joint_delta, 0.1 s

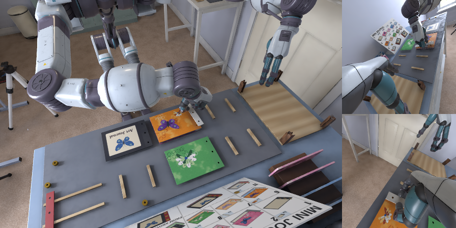R joints 114 14 -76 82 94 -81 -20, 718 158 842, -15 -23 -96, 0 97 -23, 8, tips 24 36 134, 28 73 135, 8 56 78. L joints 104 76 -55 93 103 -71 -29, 733 490 941, -1 0 -100, -72 69 0, 119, tips 22 14 152, 30 -130 154, 6 -130 154. Torso joints 289. Base. Camera 1129 -100 1449, -56 23 -80, 41 91 -3

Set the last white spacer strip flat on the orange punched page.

R500507500512488510535492t501506497i500496499m500500500
